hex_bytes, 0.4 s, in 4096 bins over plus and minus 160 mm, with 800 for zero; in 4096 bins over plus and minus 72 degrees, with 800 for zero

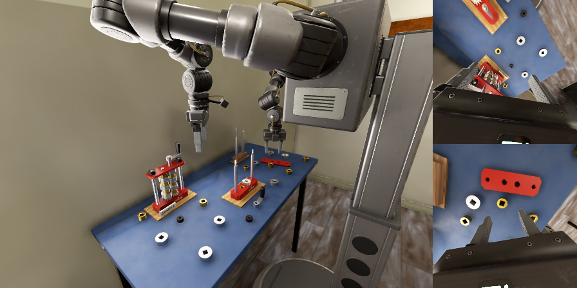R 290 447 997, 1 100 7, 99 0 -10, 58. L -63 250 663, 0 100 0, -10 0 -99, 110. Base. Camera 553, -2 37 93, 100 5 0

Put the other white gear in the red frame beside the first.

C1EB1798A8258075DD78B800800800800800800000800800800
